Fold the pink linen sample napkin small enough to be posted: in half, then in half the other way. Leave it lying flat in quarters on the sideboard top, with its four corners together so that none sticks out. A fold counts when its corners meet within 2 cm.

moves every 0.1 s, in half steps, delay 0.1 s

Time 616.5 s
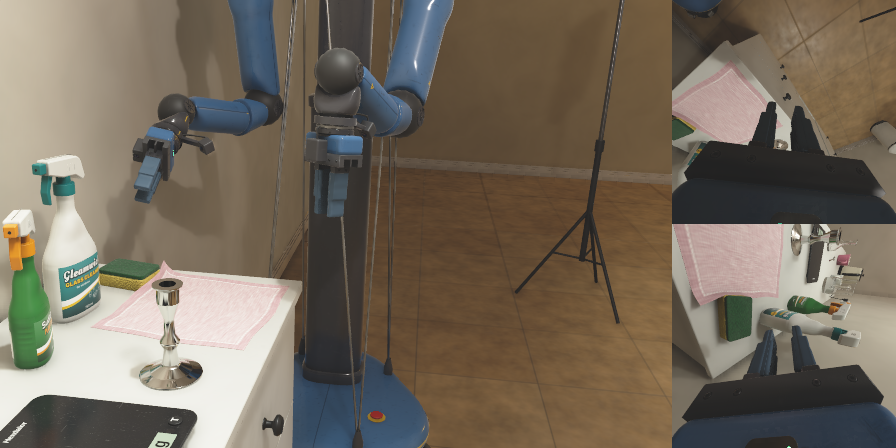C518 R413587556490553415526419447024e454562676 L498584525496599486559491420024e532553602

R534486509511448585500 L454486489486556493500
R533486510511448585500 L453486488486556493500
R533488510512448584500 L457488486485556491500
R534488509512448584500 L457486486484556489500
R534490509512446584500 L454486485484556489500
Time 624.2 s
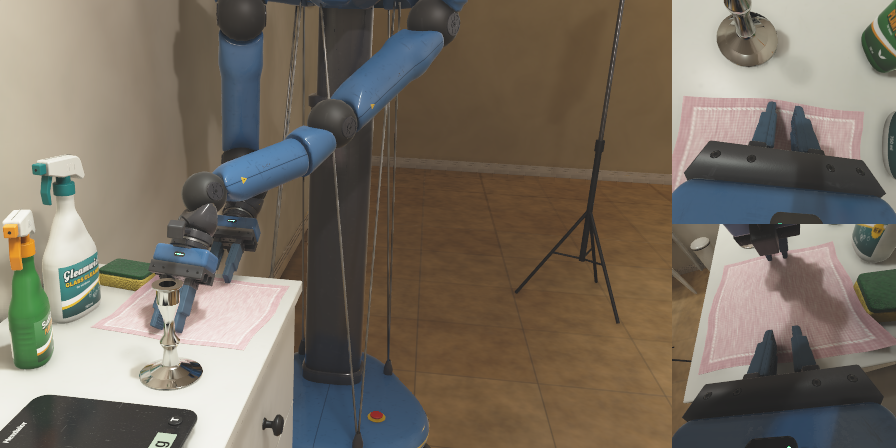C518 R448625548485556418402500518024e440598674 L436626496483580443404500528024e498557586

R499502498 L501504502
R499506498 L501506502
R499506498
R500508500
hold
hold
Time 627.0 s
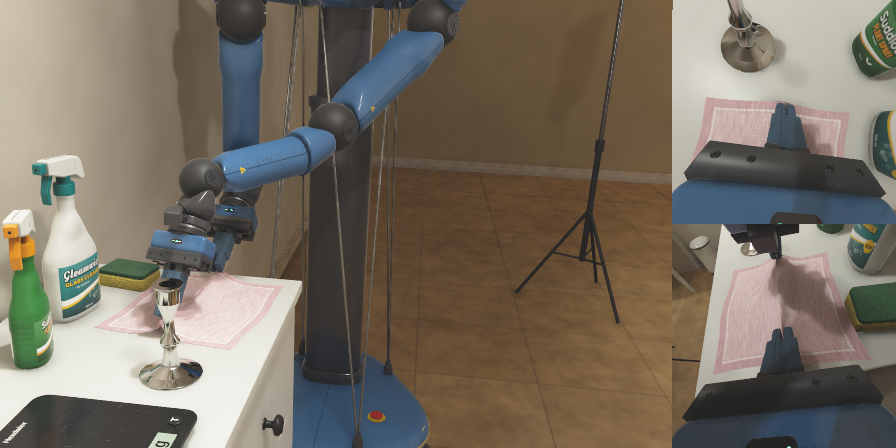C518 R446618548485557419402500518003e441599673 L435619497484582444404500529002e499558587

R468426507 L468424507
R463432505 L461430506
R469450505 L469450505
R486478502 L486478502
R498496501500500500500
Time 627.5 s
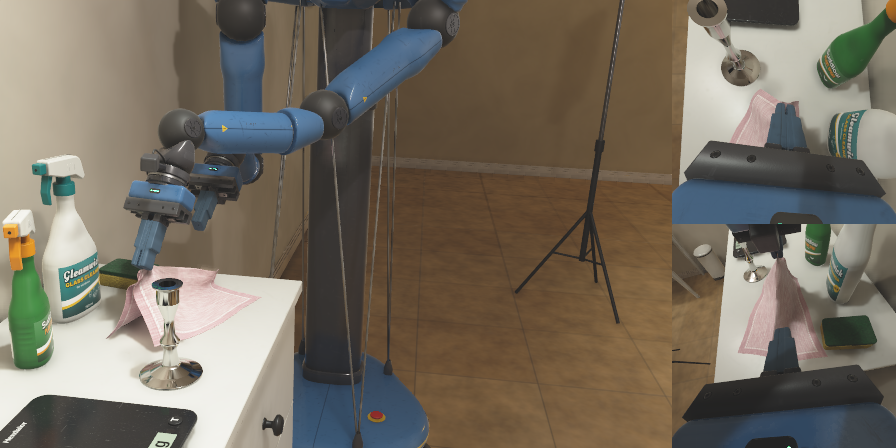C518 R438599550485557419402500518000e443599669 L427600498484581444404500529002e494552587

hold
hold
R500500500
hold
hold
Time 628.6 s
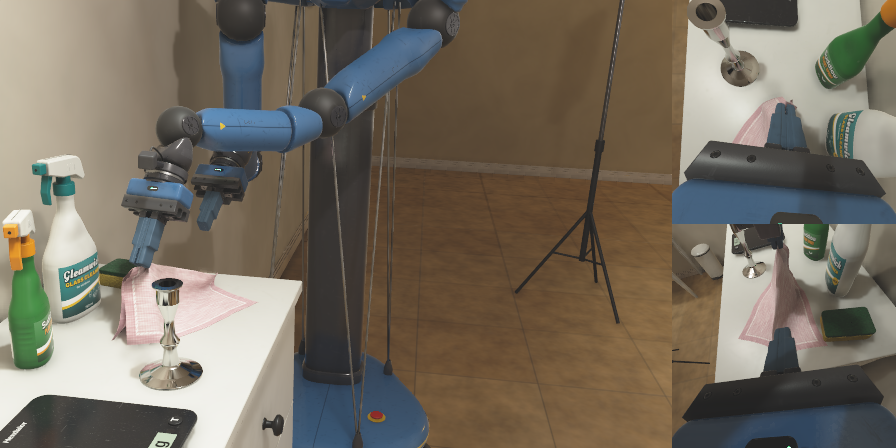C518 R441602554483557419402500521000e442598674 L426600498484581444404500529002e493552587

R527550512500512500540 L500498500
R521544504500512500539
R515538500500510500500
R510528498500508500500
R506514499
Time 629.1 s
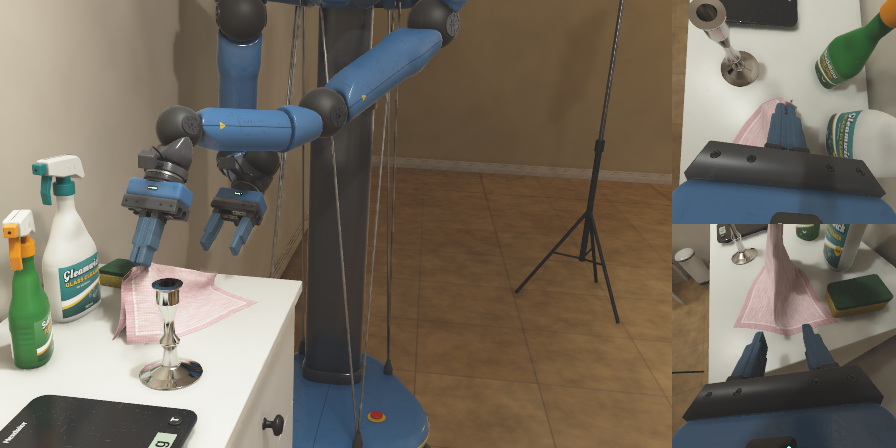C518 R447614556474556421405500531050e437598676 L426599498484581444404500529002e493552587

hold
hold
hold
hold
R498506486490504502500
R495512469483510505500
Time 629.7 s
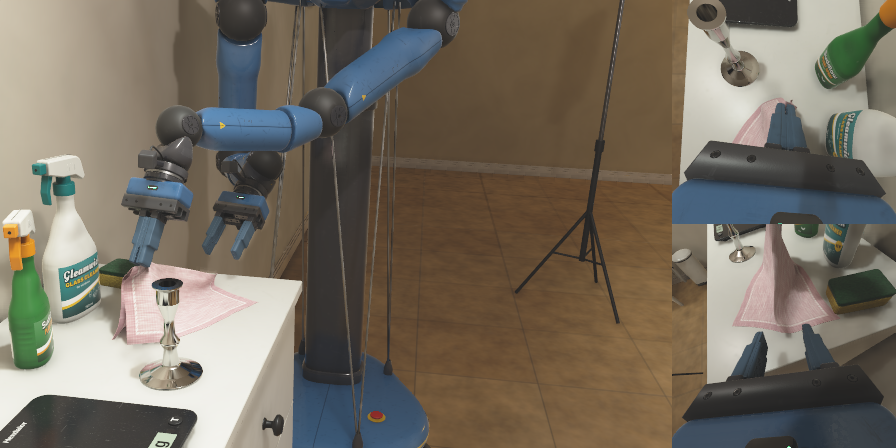C518 R447615556473555421406500533050e437598676 L426599498484581444404500529002e493552587

R495516459479512507500
R493518453480510509500
R490518456483508507500
R489518465489506505500
R491514475
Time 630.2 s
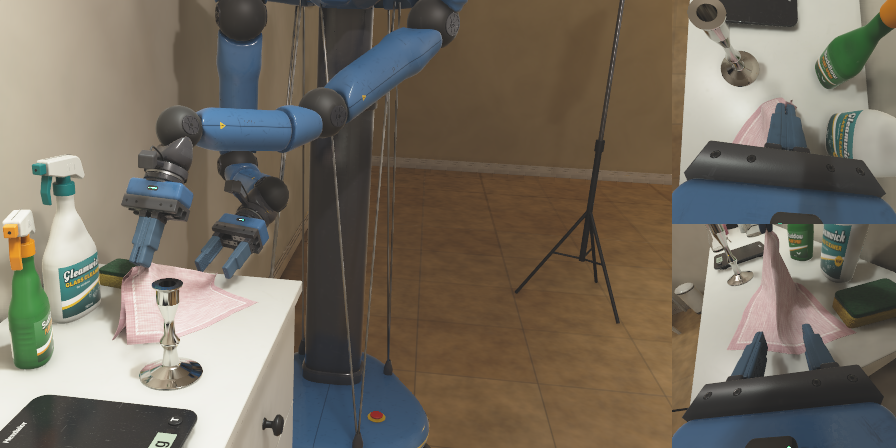C518 R445620544462539416409500541050e439599669 L426599498484581444404500529002e493552587

R492508482498500501500
R496504491
R499502498
hold
hold
R500502500500502500460
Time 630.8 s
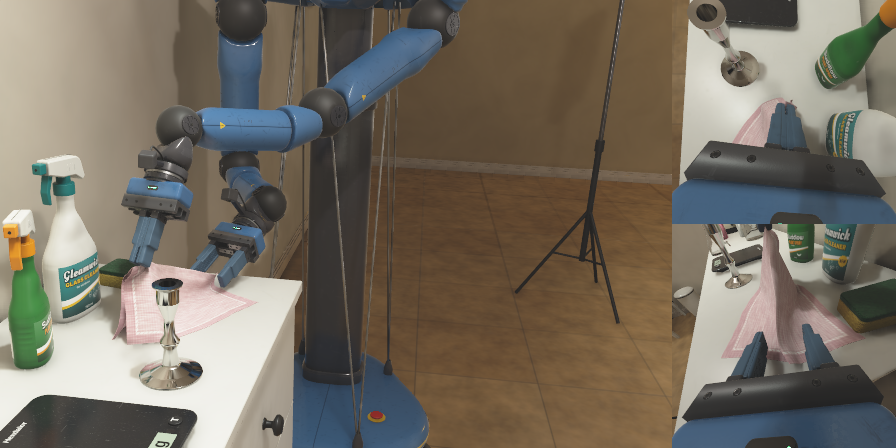C518 R444622541462538416409500542050e441600666 L426599498484581444404500529002e493552587

R499504498500502500460
R498504496500500500460
hold
hold
R500500500498500501460
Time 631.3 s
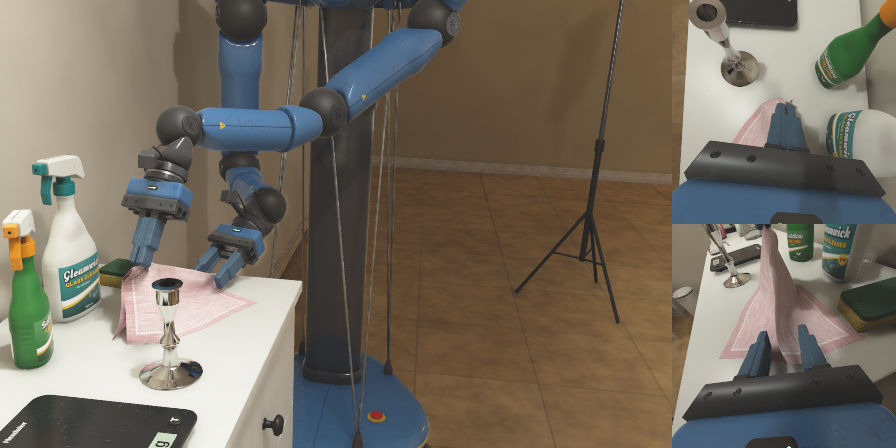C518 R444623540461538416409500542032e441600665 L426599498484581444404500529002e493552587

hold
hold
hold
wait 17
R497482508506498498500 L498494501
R492464517511494495500 L496486502
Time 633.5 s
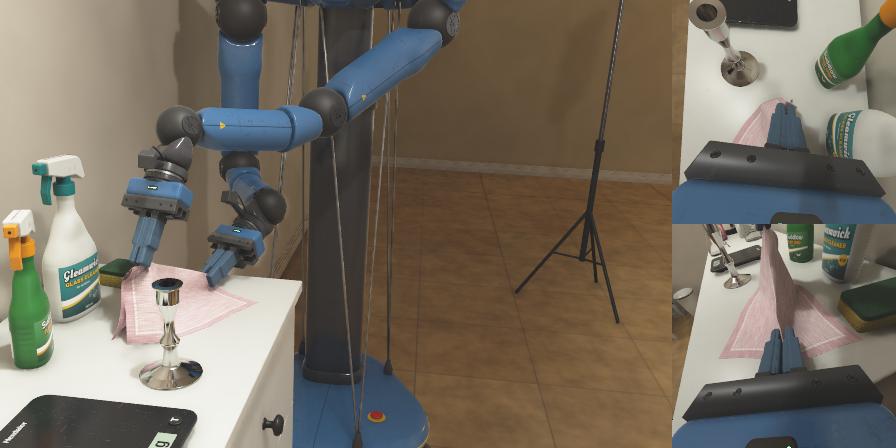C518 R444623540461537416409500542006e441600665 L426599498484581444404500529002e493552587

R485448522515490494500 L493480503
R482440523517486493500 L491478504
R479436522518486492500 L489478505
R476436521519486494500 L486480504
R475436517519486494500 L486482504
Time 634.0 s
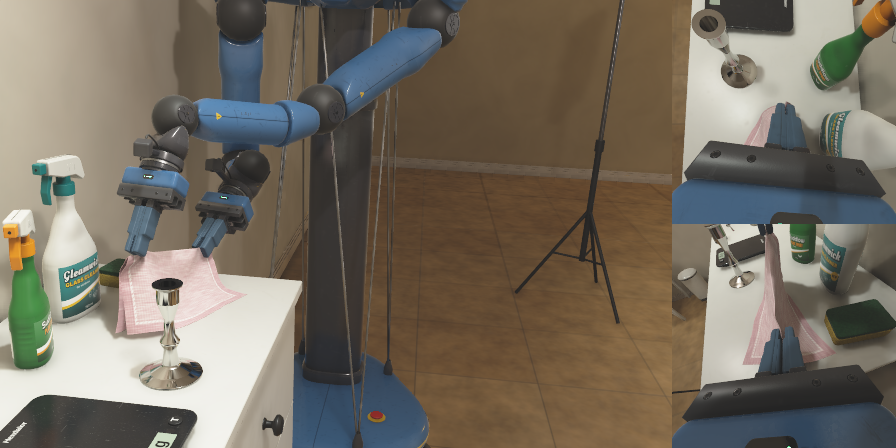C518 R440609546472551418406501533006e441599669 L424594499484581444404500529002e492549587

R473440514519488494500 L486482502
R472446512517490493500 L486484502498500501500
R475454509512494493500 L488488503
R481464506509498492500 L490490502
R486474504507502491500 L490492502
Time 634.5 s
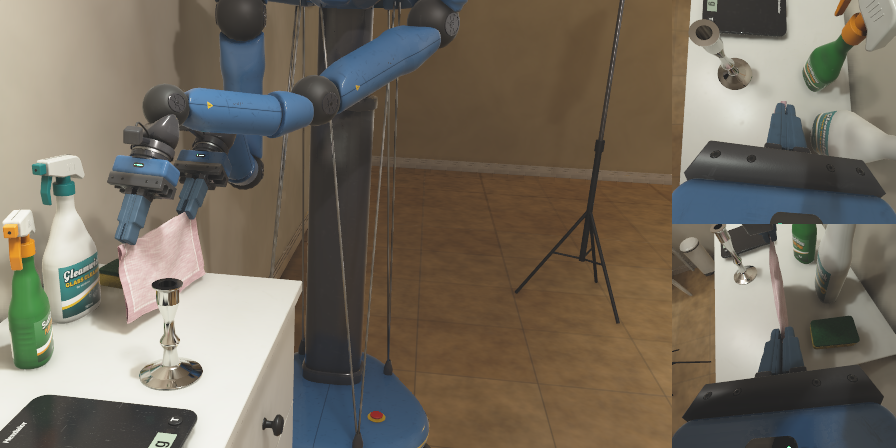C518 R432594550484564425403503523006e444600660 L421590500483581444404500529002e489545587

R492486501504502494500
hold
hold
hold
hold
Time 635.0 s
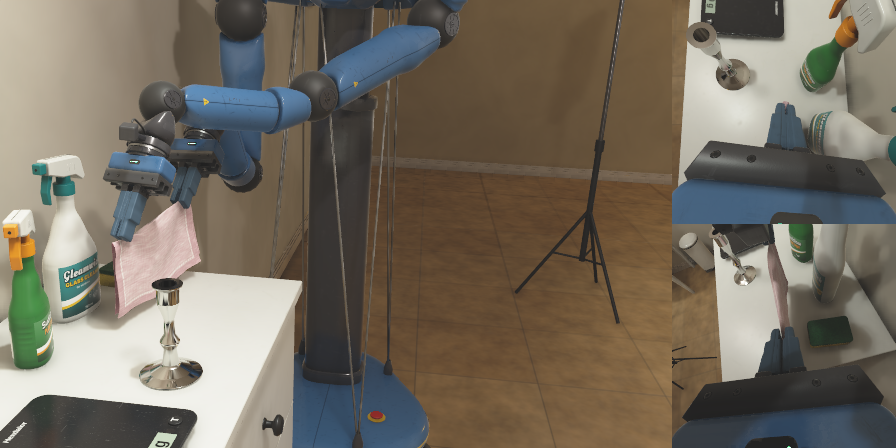C518 R431590550486567427403506524006e444600655 L419590500483581444404500529002e488544587

hold
hold
hold
hold
hold
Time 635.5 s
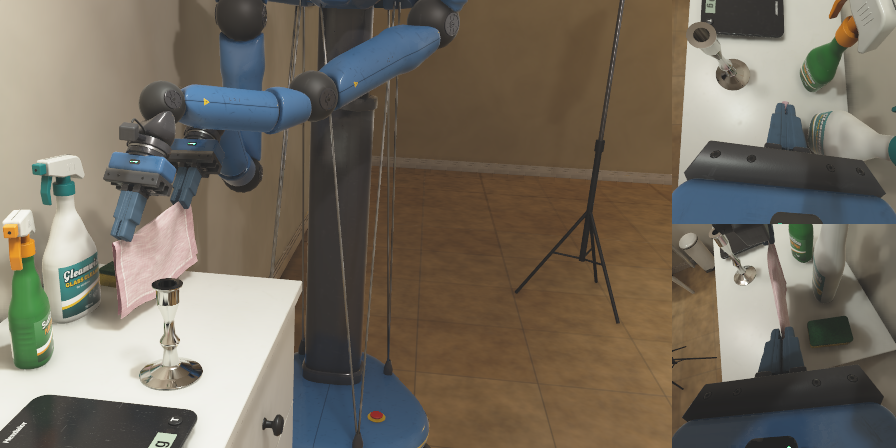C518 R431590550486567427403506524006e444600655 L419590500483581444404500529002e488544587

hold
hold
hold
hold
hold
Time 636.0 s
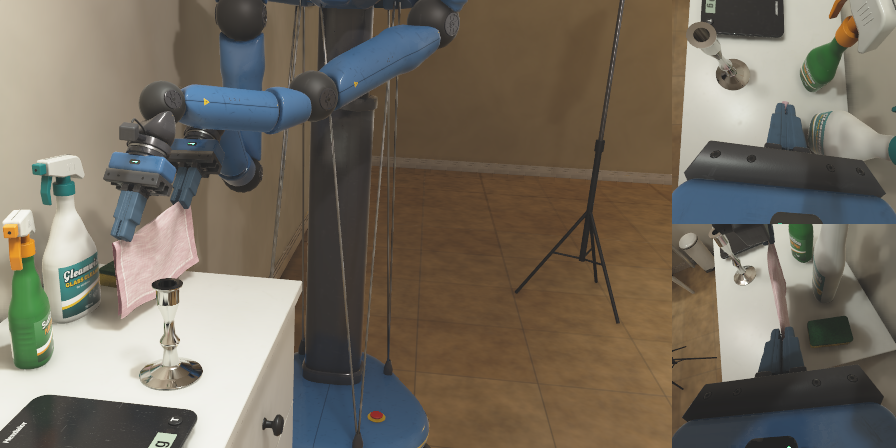C518 R431590550486567427403506524006e444600655 L419590500483581444404500529002e488544587

hold
hold
hold
hold
hold
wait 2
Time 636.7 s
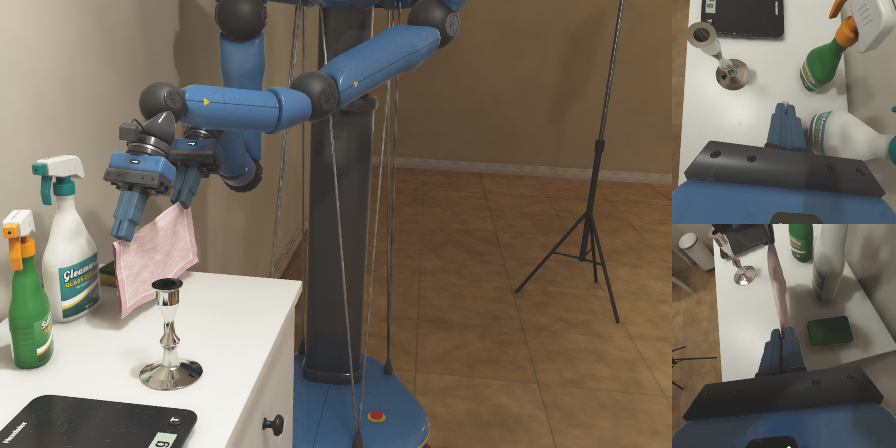C518 R431590550486567427403506524006e444600655 L419590500483581444404500529002e488544587

hold
hold
hold
hold
hold
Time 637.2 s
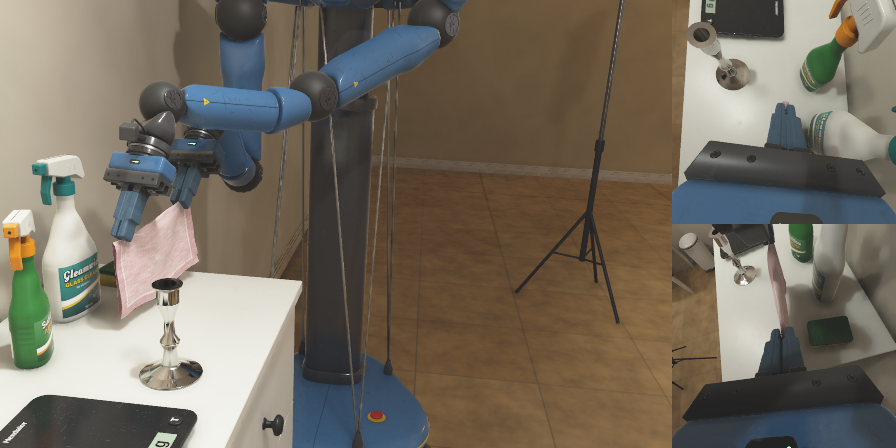C518 R431590550486567427403506524006e444600655 L419590500483581444404500529002e488544587

hold
hold
hold
hold
hold
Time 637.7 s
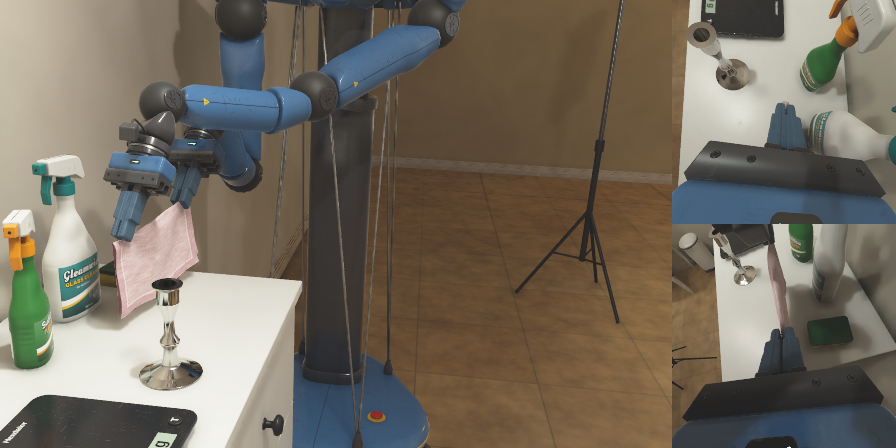C518 R431590550486567427403506524006e444600655 L419590500483581444404500529002e488544587

hold
hold
hold
hold
hold
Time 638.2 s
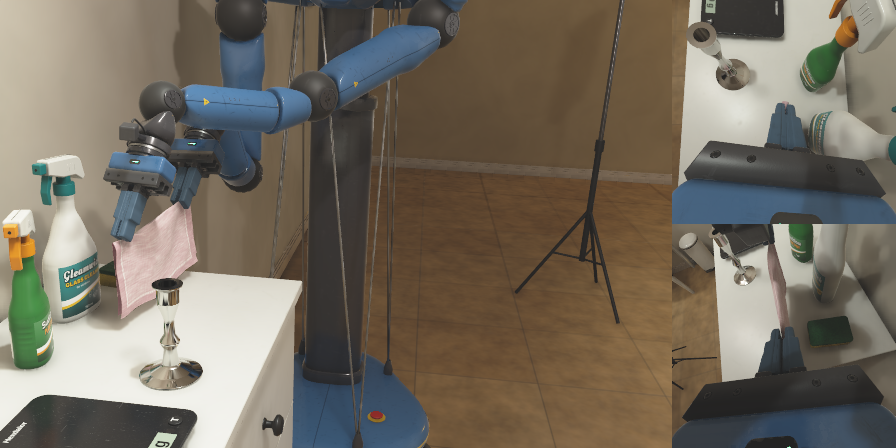C518 R431590550486567427403506524006e444600655 L419590500483581444404500529002e488544587

hold
hold
hold
hold
hold
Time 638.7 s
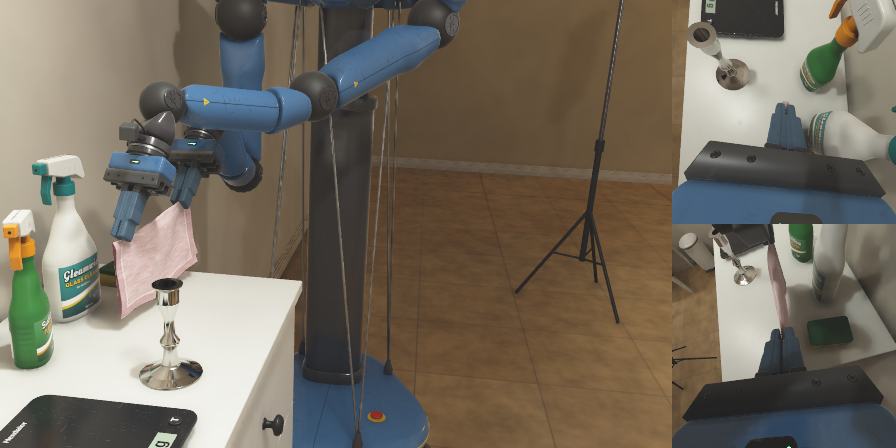C518 R431590550486567427403506524006e444600655 L419590500483581444404500529002e488544587

hold
hold
hold
hold
hold
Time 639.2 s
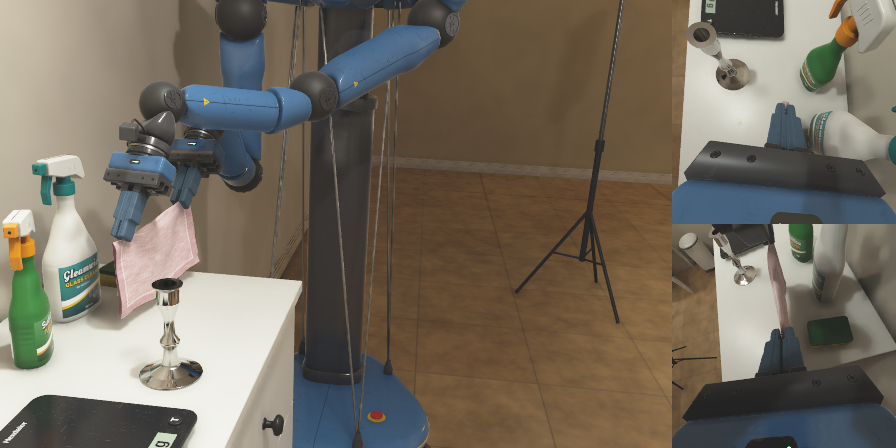C518 R431590550486567427403506524006e444600655 L419590500483581444404500529002e488544587

R516508497 L518508497
R534518494499498503500 L536520493
R548526490500496504500 L552530488
R554530490500496504500 L557534486
R556536489500496504500 L558542488
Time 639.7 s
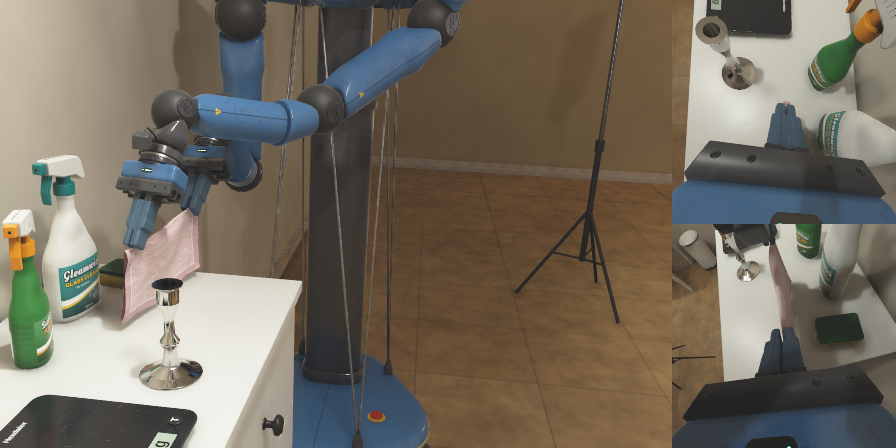C518 R437594549486567427403504523006e444600657 L426593499483581444404500529002e493552587

R554540490501496502500 L554544490
R552544488501496502500 L552544490
R550546489 L552546490
R551546491 L550550489
R549548492500498500500 L548550490
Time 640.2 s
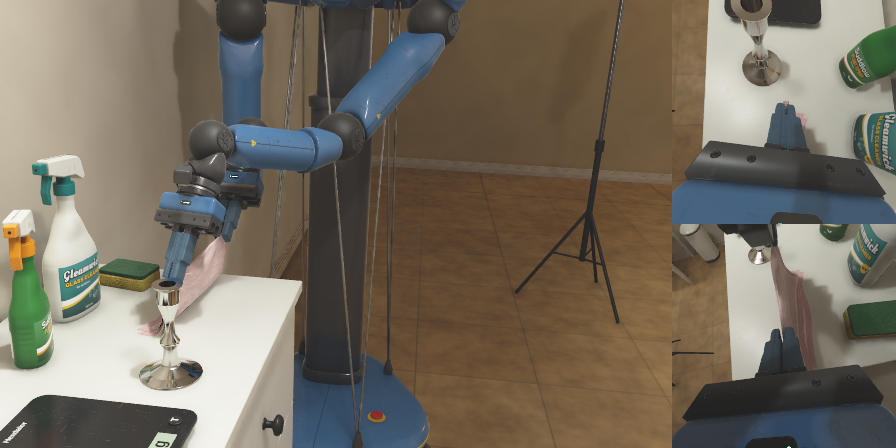C518 R451605546486567427402501520006e443600659 L441606496483581444404500529002e503564589

R546550491501498502500 L546550491
R544548490 L544550492
R538544492 L538546492
R531538495 L532540493
R524528496 L524530496
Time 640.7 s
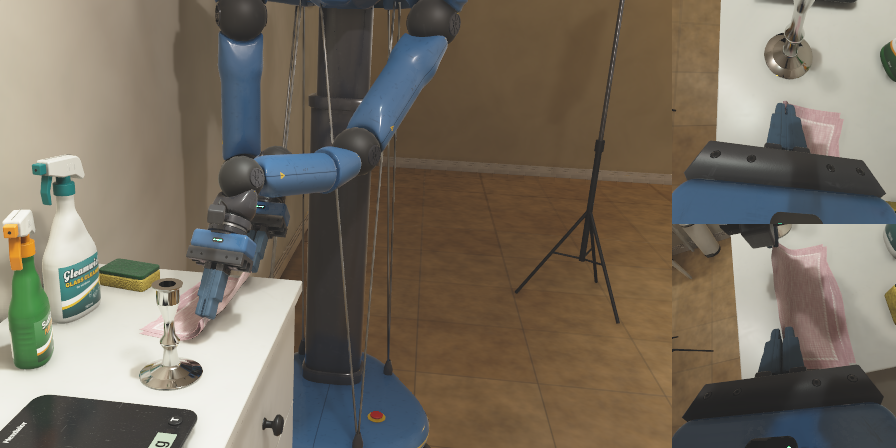C518 R464619543486567427402500519006e444600657 L453619493483581444404500529002e511571590

R518520497 L516520497
R510512498500498500500 L508510499
L503504501
hold
hold
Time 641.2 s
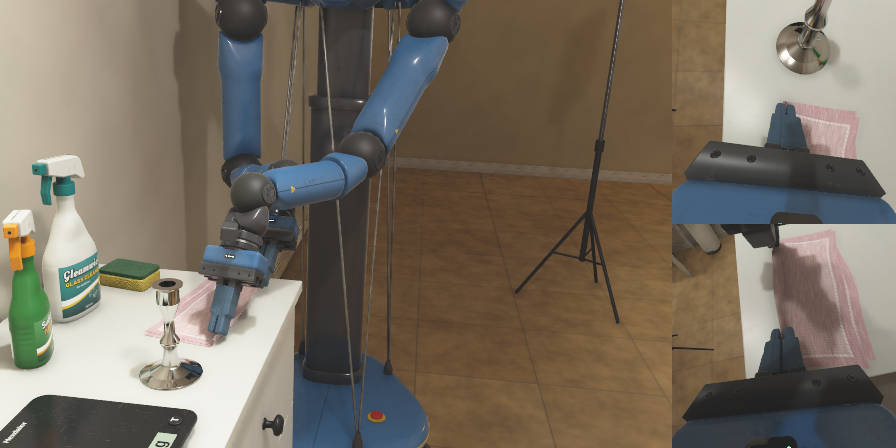C518 R468624542486567427402500519006e444600656 L457625492483581444404500529002e513573590

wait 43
R500500500500500500518 L500500500500500500522
hold
hold
hold
R501498502
hold
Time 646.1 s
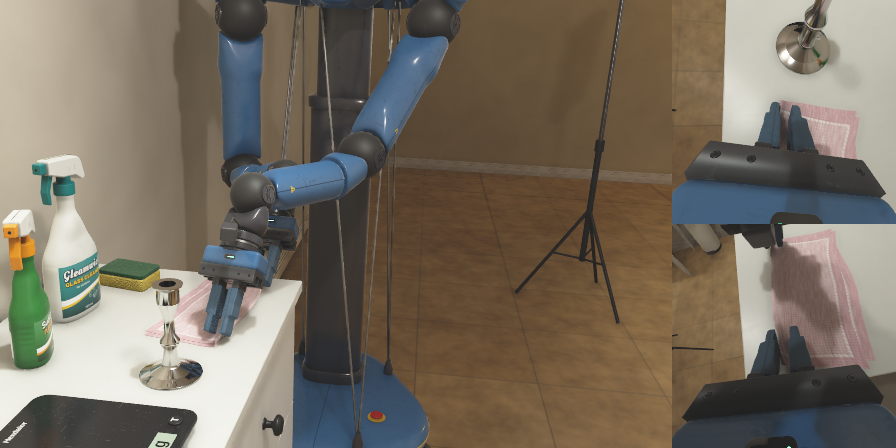C518 R468624542486567427402500519024e444600656 L457625492483581444404500529022e513573590

hold
R501492502 L503492501505482515500
R503484503 L506482504511456536500
R502476506 L508476508516438552500
R501474508 L508472509520430561514
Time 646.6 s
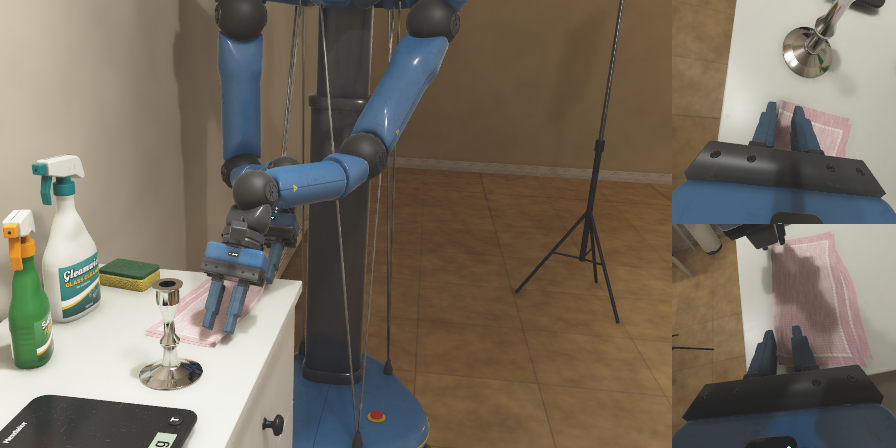C518 R468622543487567427402500519024e444600656 L458623493482581444402487513024e514574591

R498474510 L509474511523428564500
R494476511 L507476512526428565500
R490478511 L507480517529430566500
R487478510 L507480517533432566500
R482478510 L508484518538432567500
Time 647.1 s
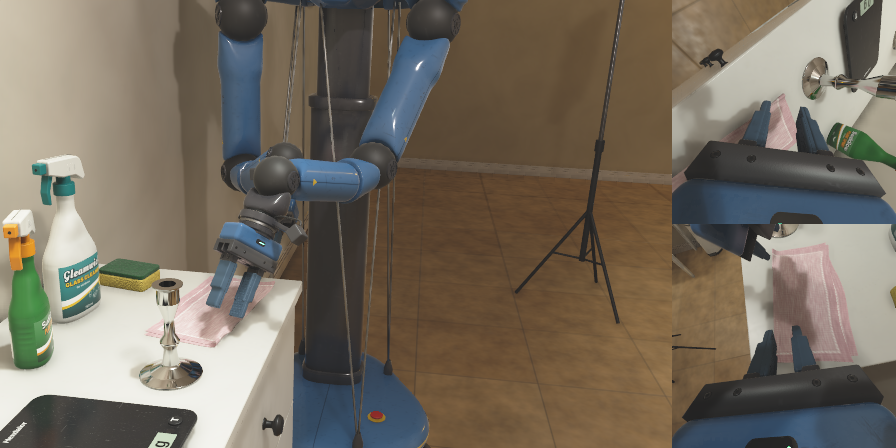C518 R467615545487567427402500518024e443600657 L460616496470579446440440446038e520580595

R481482511 L506486519541434565500
R480482513 L507486521547436563500
R478482514 L505486522551438563500
R475484513 L505488522554440559500
R473486514 L506490524560442557500
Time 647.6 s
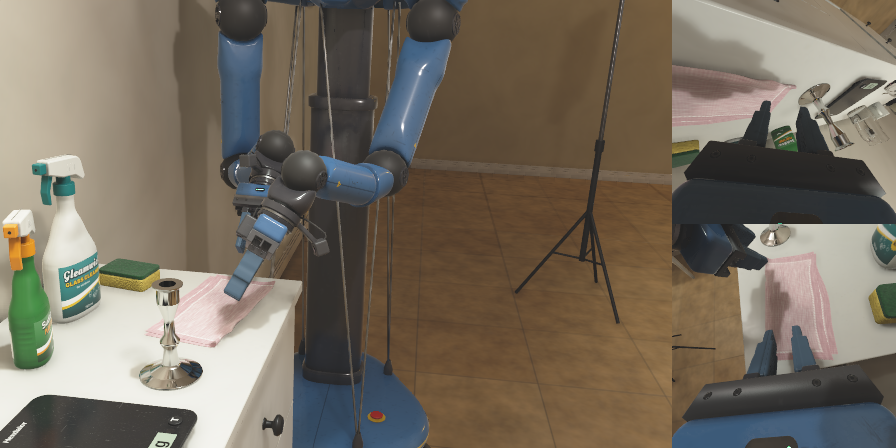C518 R461610548487567427402500519024e442600660 L462612502453576455522460411038e526584597

R471486515 L507490525562442554500
R471486513 L509492525567444549500
R471488513 L508492523572446545500
R471490513 L506494524575446542500
R472488512 L505496522577446536500
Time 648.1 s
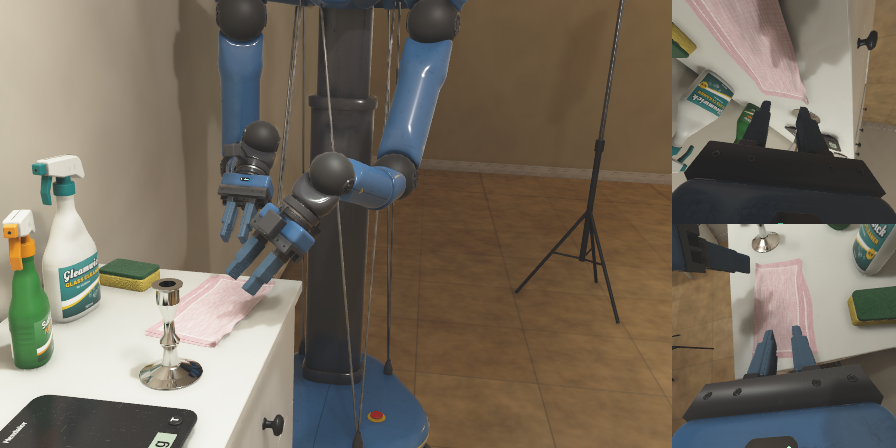C518 R454606552487567427402500519024e441600665 L464610508437572470569535437038e531585597

R472490512498502501500 L505496522580448533500
R474492511 L505496522582450528500
R476492510 L504496520586450522500
R475492509 L505496517585450515500
R477496508 L503498518587450510500
